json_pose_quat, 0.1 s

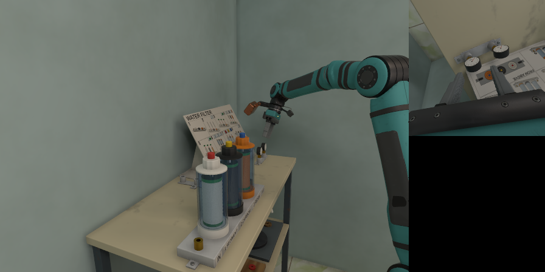R 714 -338 116, 14 34 -93, -17 93 32, 53. Camera 119 827 421, 64 -74 -23, -76 -65 -3
{"arm": {"position": [0.714, -0.338, 0.116], "rotation": [0.085, -0.074, 0.979, 0.170], "gripper": 0.053}}

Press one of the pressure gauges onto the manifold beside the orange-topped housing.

{"arm": {"position": [0.718, -0.345, 0.099], "rotation": [0.083, -0.095, 0.976, 0.176]}}
